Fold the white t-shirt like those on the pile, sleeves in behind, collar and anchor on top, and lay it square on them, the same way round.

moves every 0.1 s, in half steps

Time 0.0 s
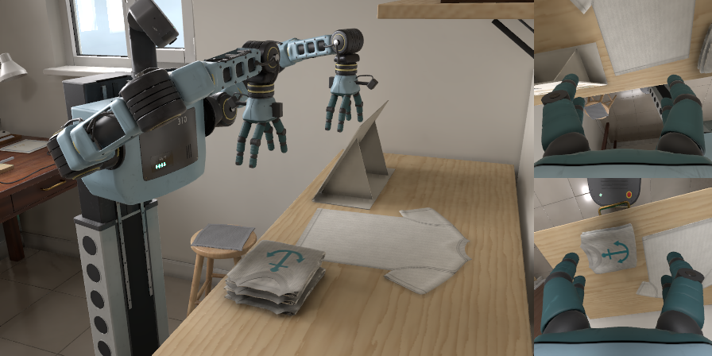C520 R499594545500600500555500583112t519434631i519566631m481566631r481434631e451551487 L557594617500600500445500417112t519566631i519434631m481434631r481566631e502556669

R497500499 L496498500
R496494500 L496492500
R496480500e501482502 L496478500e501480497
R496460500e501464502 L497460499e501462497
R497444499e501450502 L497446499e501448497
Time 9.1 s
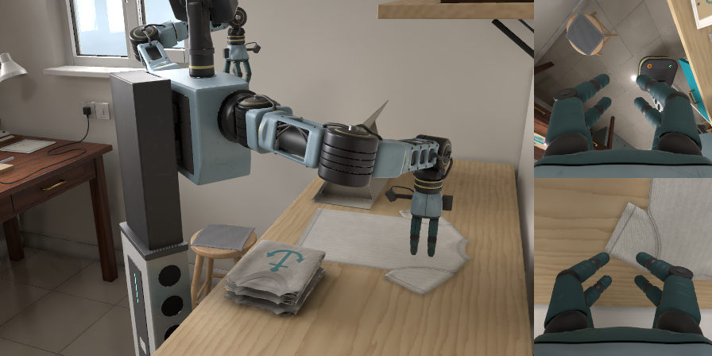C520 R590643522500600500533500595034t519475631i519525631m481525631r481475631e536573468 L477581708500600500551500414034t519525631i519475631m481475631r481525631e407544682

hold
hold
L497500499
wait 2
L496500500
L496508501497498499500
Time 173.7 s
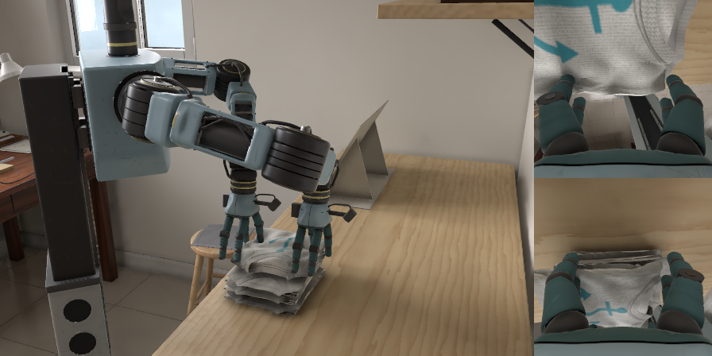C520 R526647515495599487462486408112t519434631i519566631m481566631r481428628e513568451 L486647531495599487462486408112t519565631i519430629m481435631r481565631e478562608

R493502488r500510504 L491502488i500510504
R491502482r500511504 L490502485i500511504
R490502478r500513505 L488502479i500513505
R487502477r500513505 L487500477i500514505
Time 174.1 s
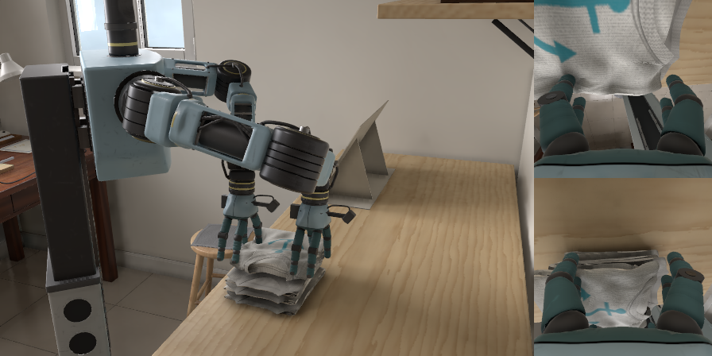C520 R525647512495599487462486409112t519434631i519566631m481566631r481429629e512568449 L485647529495599487462486408112t519565631i519431629m481435631r481565631e478562606

R486500475r500514505 L488500475i500514505
R486500473r500514505 L488500473i500514504
R485500471r500514505 L485500471i500513504
R486502469 L485500471
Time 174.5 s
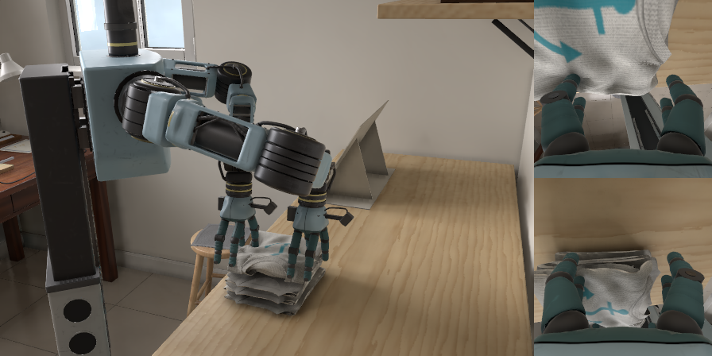C520 R523647508495599487462486409112t519434631i519566631m481566631r481434631e510567445 L484646525495599487462486408112t519565631i519436631m481435631r481565631e479563603

R484502470r500512504 L484500470
R486500469 L485500471
R484500470 L484500470
R484500470r500509503 L485500471i500507502
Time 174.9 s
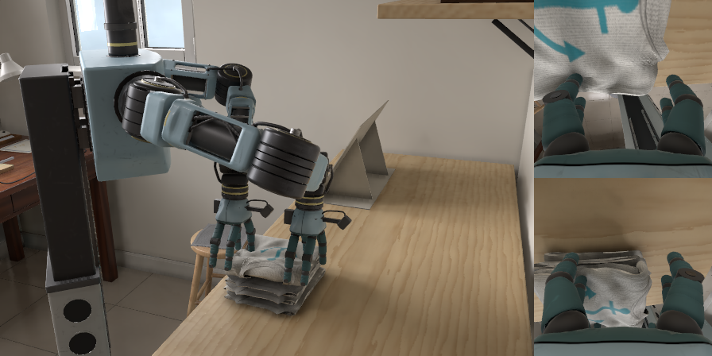C520 R521646504495599487462486409112t519434631i519566631m481566631r481437632e508566441 L482646520495599487462486408110t519565631i519439632m481435631r481565631e479564599

R484500470 L485498471
R484500470r500507502 L485498471i500505501
R485500471r500506502 L485498471i500504501
R486500473r500505502 L486500473i500503501
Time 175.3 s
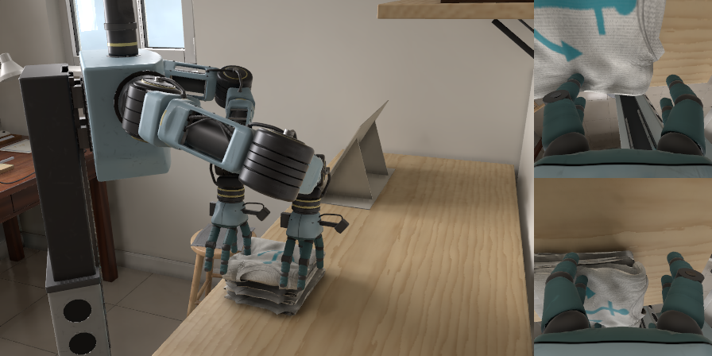C520 R520646499495599486462485409112t519434631i519566631m481566631r481438632e505565437 L480646515494599486462485409108t519565631i519440633m481435631r481565631e480564595

R486500475r500504502 L487500477i500501500
R487500477r500503501 L488498479i500501500
R488500481r500503501 L490498480i500500499
R489500483r500503501 L491500482i500499500
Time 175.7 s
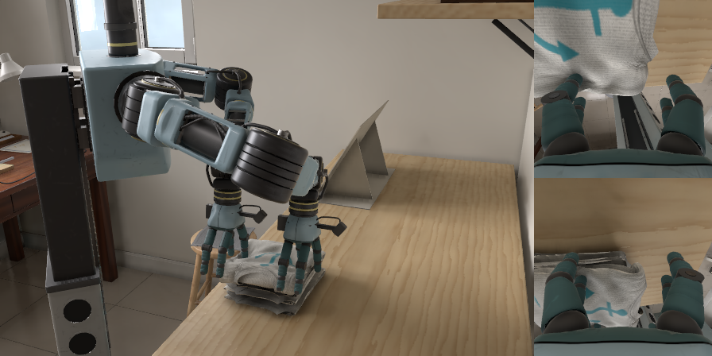C520 R518646495495599486462485409112t519434631i519566631m481566631r481436632e503565434 L478646511494599486462485409110t519565631i519439632m481435631r481565631e480565591

R491500486r500503501 L492500486
Rr500502501
Li500501501
R497500499r500502501
Rr500502501 Li500501500
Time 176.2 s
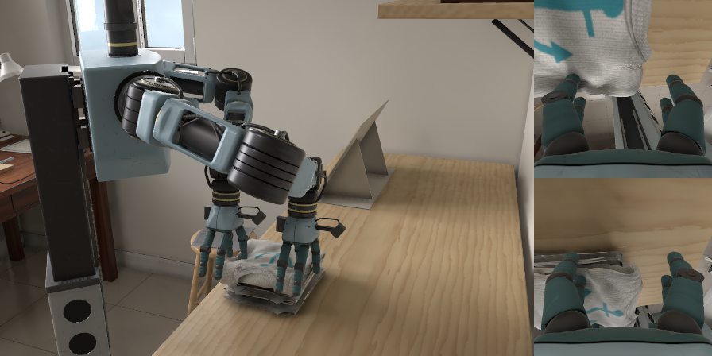C520 R517646494495599486462485409112t519434631i519566631m481566631r481435632e501564433 L478646510494599486462485409112t519565631i519436631m481435631r481565631e480565590

Rr500502500
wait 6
Li500501501
Rr500502501
hold
hold
Rr500502501
hold
hold
hold
R498502501 L496502501
hold
R496504500
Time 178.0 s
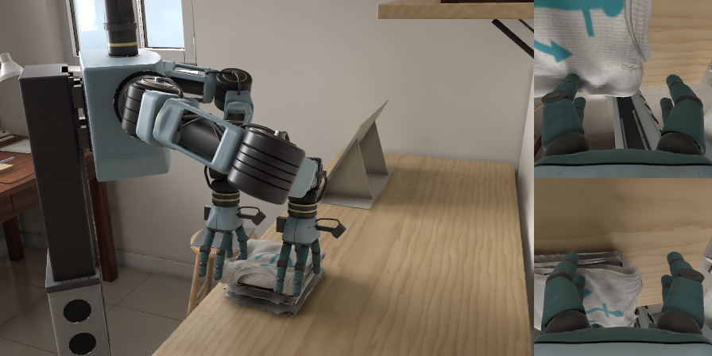C520 R517646494495599486462485409112t519434631i519566631m481566631r481434631e501564433 L477646510494599486462485409112t519565631i519435631m481435631r481565631e480566590

L498502501i500502500
hold
Rr500502501
R497502497 L497502497
R496502495 L496502495
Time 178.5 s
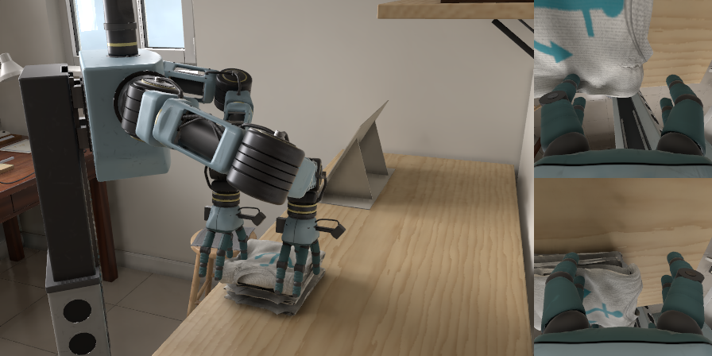C520 R517646493495599486462485409112t519434631i519566631m481566631r481433631e501564432 L477646510494599486462485409112t519565631i519435631m481435631r481565631e480566590

R495502491 L493500492
R492502490 L492500490
R491502488 L491500488
R491502486r500506502 L492502486
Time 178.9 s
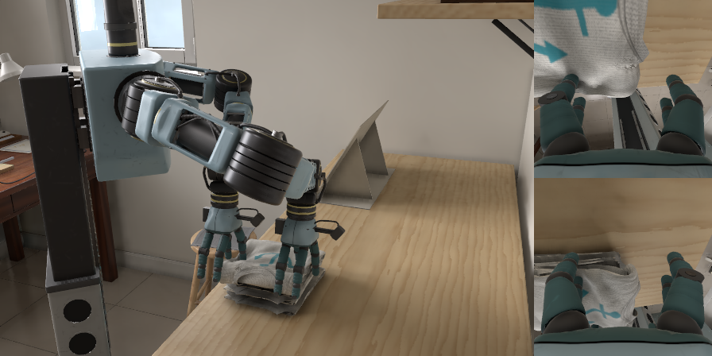C520 R517646492495599486462485409112t519434631i519566631m481566631r481431630e500564431 L477646508494599486462485409112t519565631i519434630m481435631r481565631e480566588

R492500484 L492500486
R492500484r500508503 L491500486
R492500484r500508503 L491500486i500504502
R490500485r500508503 L491500486
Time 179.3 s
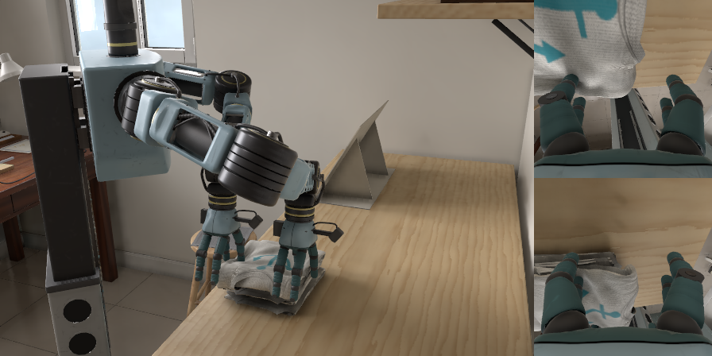C520 R516646490495599486462485409112t519434631i519566631m481566631r481432630e498564429 L476646506494599486462485409112t519565631i519434630m481435631r481565631e479566586

R491500486r500508503 L492500486
R491502486r500508503 L493500488i500505502
R493502488r500508503 L494500489
R494500489r500508503 L493500492i500506502
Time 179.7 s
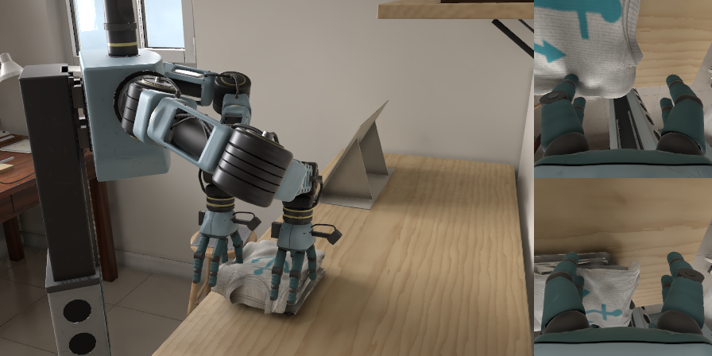C520 R515646487495599486462485409112t519434631i519566631m481566631r481433631e496563428 L475646504494599486462485409112t519565631i519434631m481435631r481565631e479567584

R495500493 L493500494
Rr500508503
Rr500508503
hold
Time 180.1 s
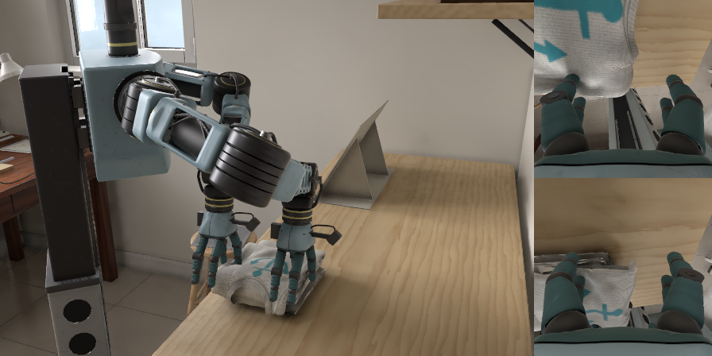C520 R514646487495599486462485409112t519434631i519566631m481566631r481434631e496563427 L475646503494599486462485409112t519565631i519435631m481435631r481565631e479567583

Li500505502
hold
hold
R497502499 L497502499
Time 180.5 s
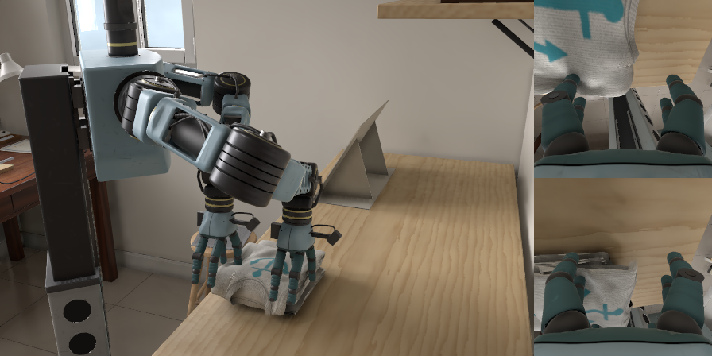C520 R514646487495599486462485409112t519434631i519566631m481566631r481434631e496563427 L474646503494599486462485409112t519565631i519435631m481435631r481565631e479567583

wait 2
Rr500507502
R497504499 L498502501
hold
R497502499
hold
R497502499
Li500506501
hold
Rr500506503
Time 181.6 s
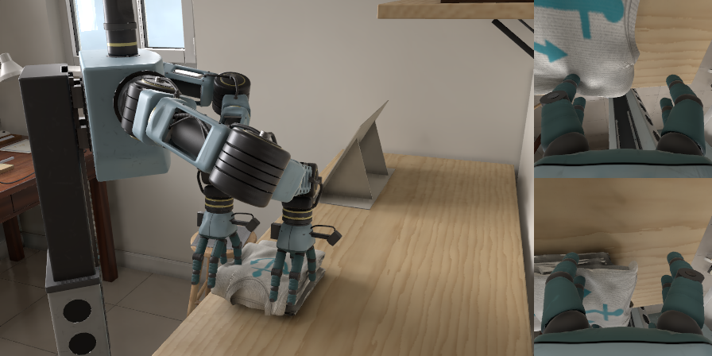C520 R514647487495599487462486409112t519434631i519566631m481566631r481434631e496563427 L475646503495599486462485409112t519565631i519436631m481435631r481565631e479567583

L497502499
hold
Li500504502
R497504499 L498502501
Rr500506502
R498502501 L499502503
R499502503 L500502504
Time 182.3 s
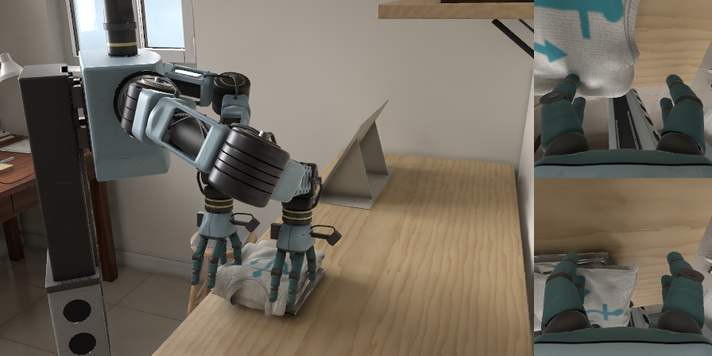C520 R514647487495599487462486409112t519434631i519566631m481566631r481434632e496563427 L474647503495599486462485409112t519565631i519435631m481435631r481565631e479567583

R500502506 L501502508
R501504508 L502504510
R502504510r500505501 L504504511
R502504512 L504504511
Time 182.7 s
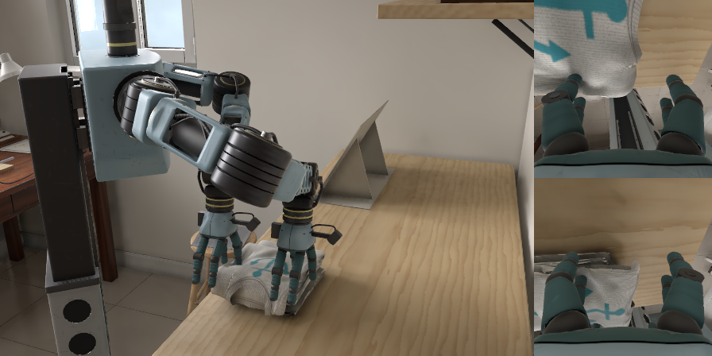C520 R515646488495599487462486409112t519434631i519566631m481566631r481437632e497563428 L475647504495599486462485409110t519565631i519439632m481435631r481565631e479567584

R504504511r500502500 L505504513i500501501
R505504513 L506504515i500499500
R506504515r500498499 L506504517i500497499
R506504517r500495499 L507506519i500494498
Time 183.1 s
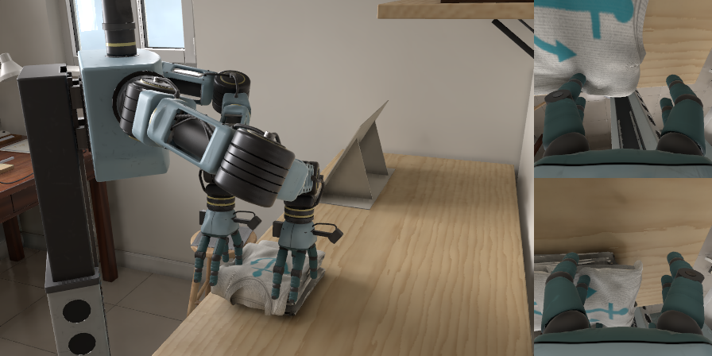C520 R515646489495599487462486409112t519434631i519566631m481566631r481442633e498564429 L476646506495599486462485409105t519565631i519443633m481435631r481565631e479566585

R506504517r500492498 L507506519i500492498
R506506517r500490498 L508506521i500490497
R507506519r500487497 L509506522i500488496
R508506521r500486496 L509506522i500487496
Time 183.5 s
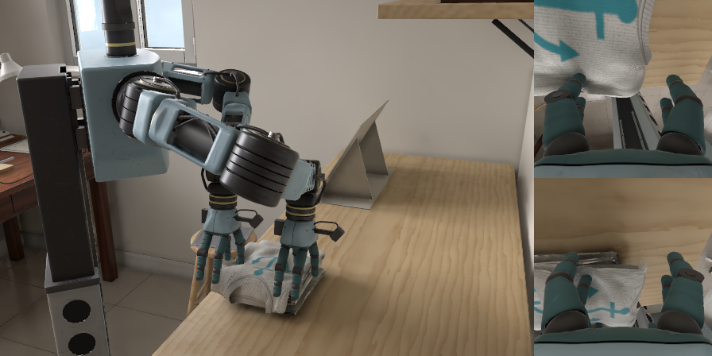C520 R516646491495599487462486408112t519434631i519566631m481566631r481444634e500564431 L477646508495599486462485409107t519565631i519442633m481435631r481565631e480566588

R510506522r500484494 L509506522i500487496
R510506522r500484494 L510506522i500488496
R510504520r500484493 L510506522i500490496
R508504521r500486494 L510506520i500491496
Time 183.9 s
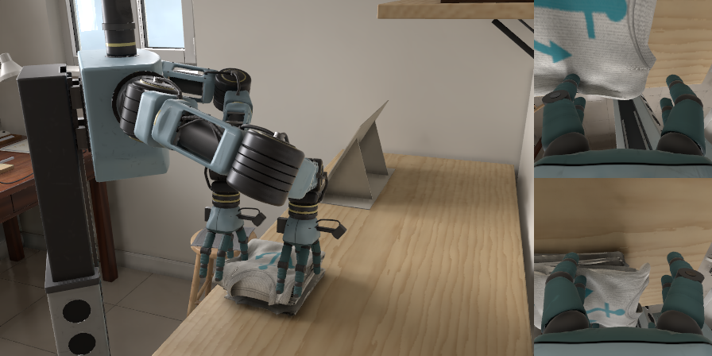C520 R518647494494599487463486408112t519434631i519566631m481566631r481434632e502565433 L478647511495599486462485409112t519565631i519435631m481435631r481565631e480566590

R508504521 L508506521
R507504519 L508504521i500494497
R507504519r500496498 L506504521
R507504519r500498499 L506506521i500497498
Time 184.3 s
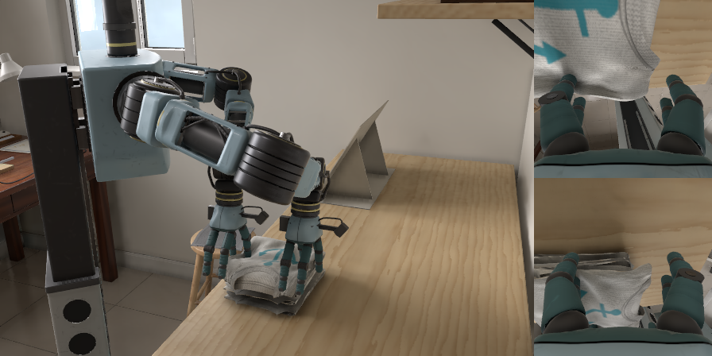C520 R519647497494599486462485409112t519434631i519566631m481566631r481427628e504566436 L479647513495599486462485409112t519565631i519431630m481435631r481565631e480565593

R506504517r500500499 L507506519i500498499
R506504517r500501500 L507506519i500499499
R506504517r500501500 L507504519i500498500
R506506517r500500499 L507506519
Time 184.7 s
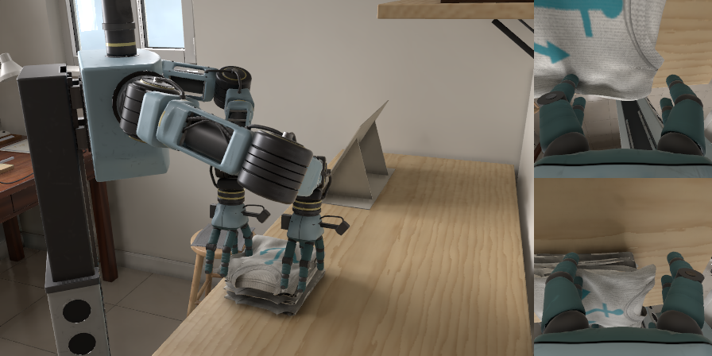C520 R520647499495599487462486408112t519434631i519566631m481566631r481432630e505566438 L480647515495599486462485409112t519565631i519435630m481435631r481565631e480565595

R506506517r500499499 L507506519
R506506517r500497499 L507506519
R506506515 L507508519
R506504515 L507506519
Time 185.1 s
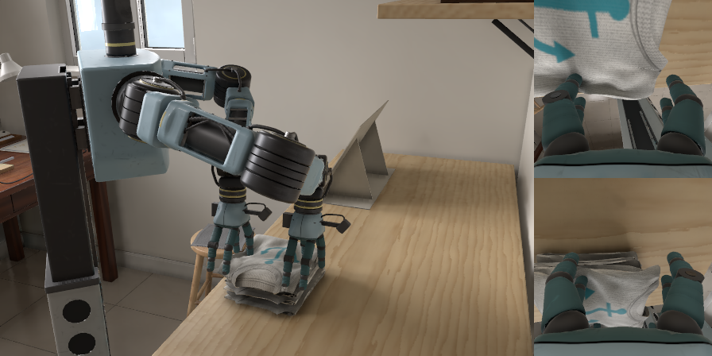C520 R521647501495599487462486408112t519434631i519566631m481566631r481439632e506567439 L481647517495599487462486409110t519565631i519438632m481435631r481565631e480564596

R506506515r500491498 L506506517i500492497
R508506514r500489497 L506506517i500491497
Rr500488496 Li500491496
Rr500487495 Li500491496
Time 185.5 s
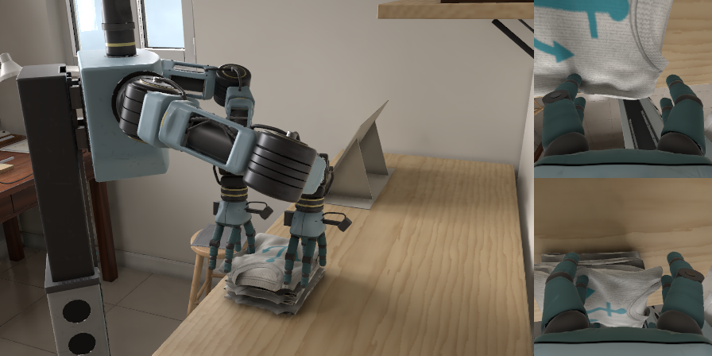C520 R522647503495599487462486408112t519434631i519566631m481566631r481438633e507567441 L482647519495599486462486409112t519565631i519437632m481435631r481565631e479564598

R502506506r500488495 Li500491496
Rr500488495
L502506506
Rr500491496
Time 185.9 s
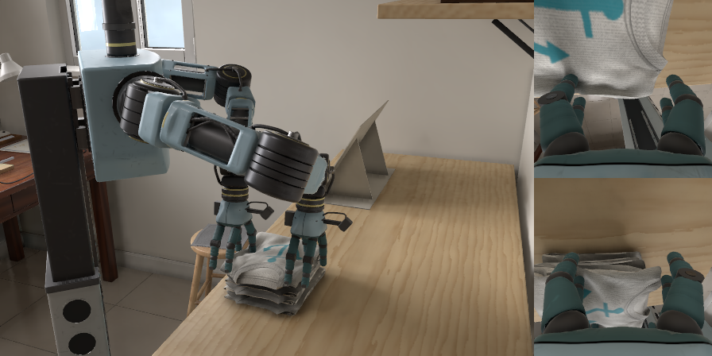C520 R522647503495599487463486408112t519434631i519566631m481566631r481432631e507567441 L482647519495599486462485409112t519565631i519433630m481435631r481565631e479564598

Li500495499
Rr500494497 L500504506i500496499
Rr500495498
R501502504r500497498 Li500497499
R502502506 L500504506
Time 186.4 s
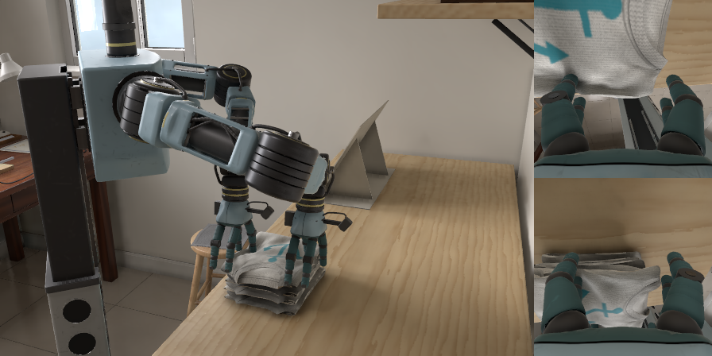C520 R522647503495599487462486408112t519434631i519566631m481566631r481430630e508567441 L482647520495599486462486409112t519565631i519433631m481435631r481565631e479564598

R503504507r500498499 L503504507i500498499
R504504509r500499499 L504504509
R506504511 L505504509i500498499
R507504512r500498500 L505506509
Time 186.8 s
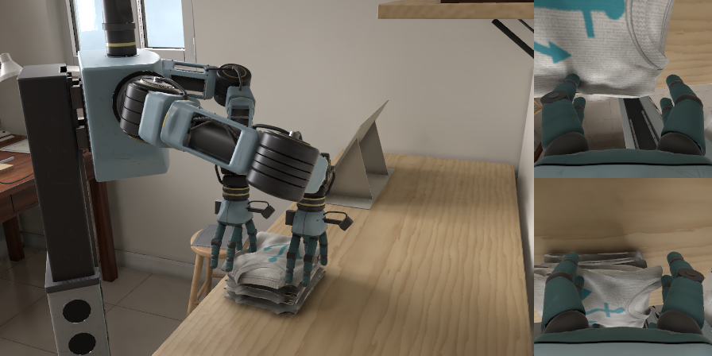C520 R523647504494599487463486408112t519434631i519566631m481566631r481433630e508567442 L483647520495599486462485409112t519565631i519436631m481435631r481565631e479564599

R509504514 L506506511
R509504514r500497499 L506506511
R509506512r500495498 L506504511
R509506512r500494497 L506506511
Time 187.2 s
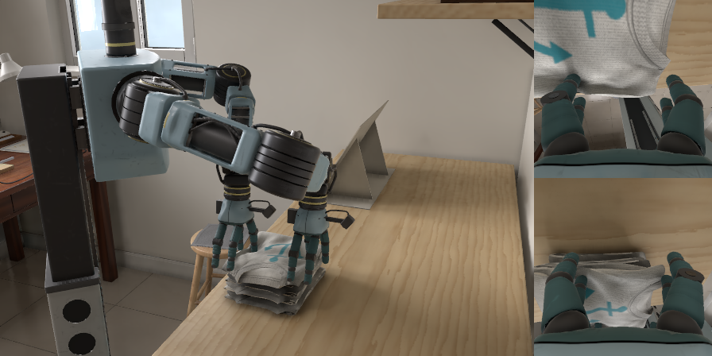C520 R524647506494599487463486408112t519434631i519566631m481566631r481437632e509568443 L483647521495599486462486409112t519565631i519436631m481435631r481565631e479564599

Rr500492497 L505506509
R505506509
Rr500491497 Li500495498
hold
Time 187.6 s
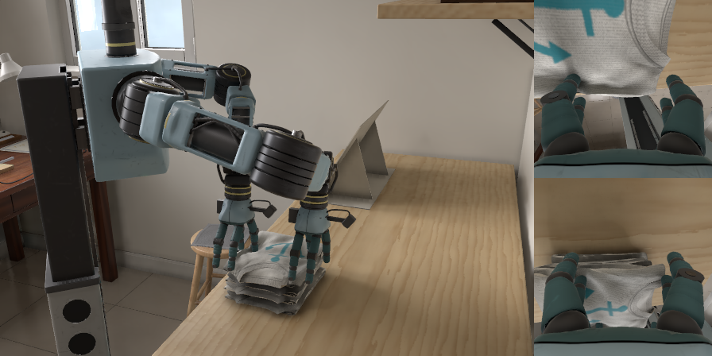C520 R524647507495599487463486408112t519434631i519566631m481566631r481436632e509568444 L484647521495599486462486409112t519565631i519436631m481435631r481565631e479564600

Rr500491496
Rr500491496
hold
Rr500492496 L502504506
R501504502
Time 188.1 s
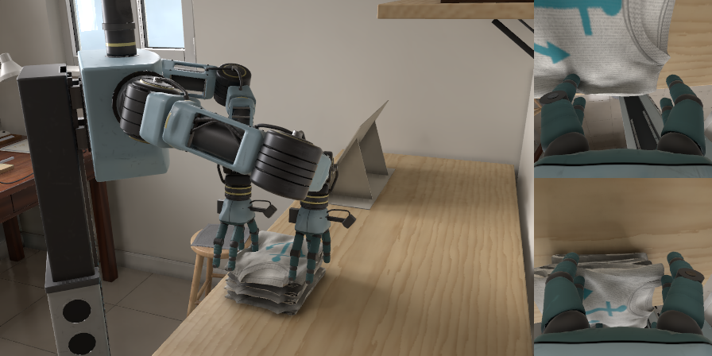C520 R524647507495599487463486408112t519434631i519566631m481566631r481433631e509568444 L484647521495599486462486409112t519565631i519436631m481435631r481565631e479564600

L502504506
hold
R500502504r500495498
Rr500496499
hold
R501504502r500497499
Rr500497499
R499504503r500498499
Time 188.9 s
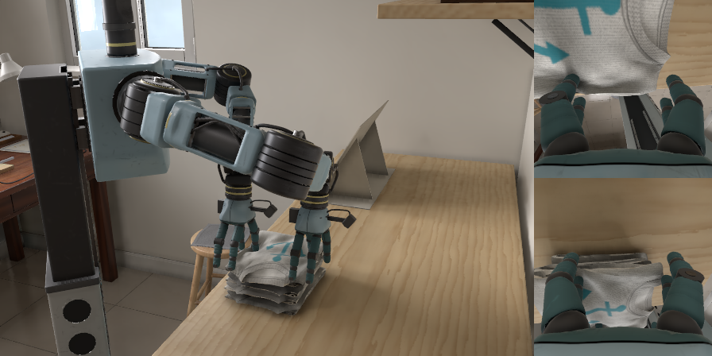C520 R525647507495599487462486408112t519434631i519566631m481566631r481432630e510568444 L484647521495599486462485409112t519565631i519435631m481435631r481565631e479564600

R499498503 L500500506t500501500i500494499m500499500r500501500
R499488503 L500490506
R499478503r500499500 L501478504t500501500m500499500r500501500
R499466503 L500468504
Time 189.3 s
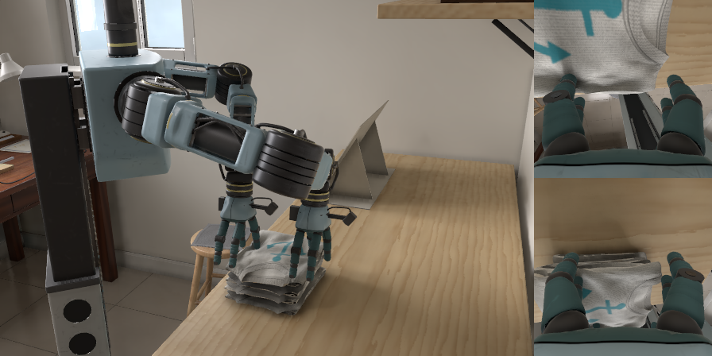C520 R525645507494599486462485409112t519434631i519566631m481566631r481431630e510568444 L484645522494599486462485409112t519566631i519430630m481434631r481566631e479563601

R497458503r500501501 L498460501
R496452501r500503501 L496454501i500502500
R496448501 L496450501i500504501
R498446501 L498446501
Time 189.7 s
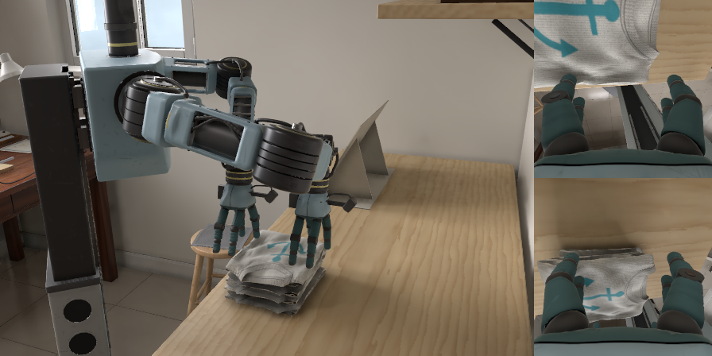C520 R525637507495599486462485409112t519434631i519566631m481566631r481433631e509565443 L484637522494599486462485409112t519566631i519432630m481434631r481566631e479560602

R499444503 L499444503
R499442503 L499444503
R497442503 L498442501
R497442503 L498442501
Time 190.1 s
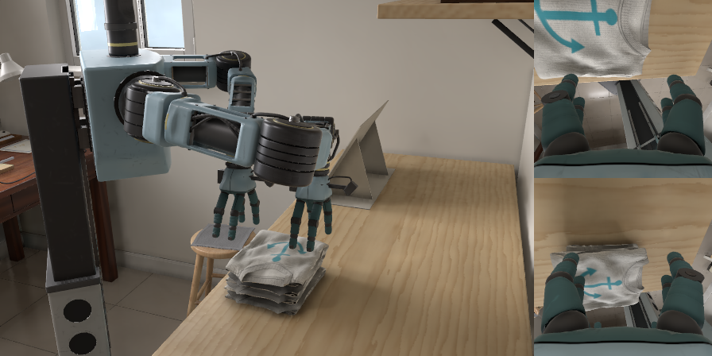C520 R525628507495599486462485409112t519434631i519566631m481566631r481434631e509562442 L485628522494599486462485409112t519566631i519433631m481434631r481566631e479555604

R496444501 L498444501
R498446501 L496446501
R498448501 L497450503
R499452503 L498452501
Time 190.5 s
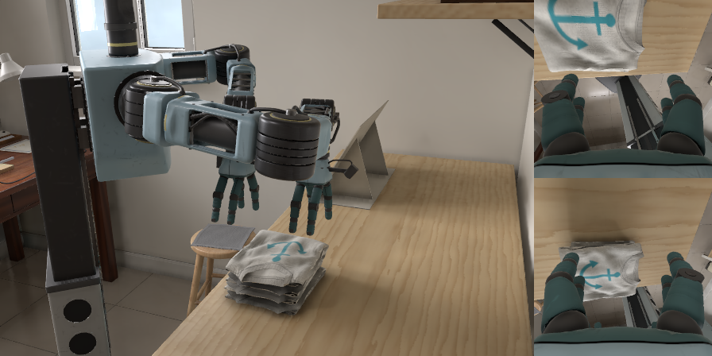C520 R525619507495599486462485409112t519434631i519566631m481566631r481434631e509559441 L485619522494599486462485409112t519566631i519433631m481434631r481566631e479551605

R497456503 L498456501
R497462503 L498462501
R496470501 L496470501
R496482501 L496482501
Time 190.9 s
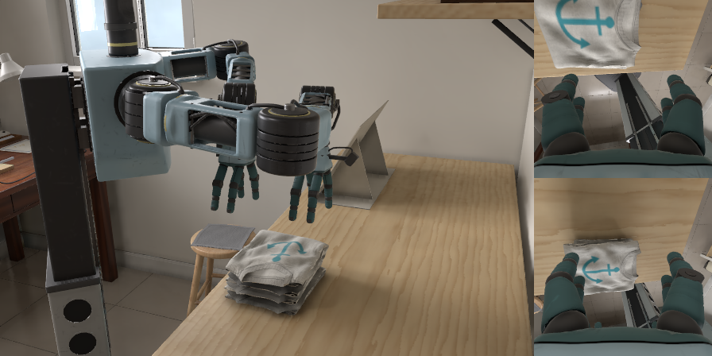C520 R525613508495599486462485409112t519434631i519566631m481566631r481434631e509557441 L485613522494599486462485409112t519566631i519433631m481434631r481566631e479548605

hold
R498496501
hold
hold
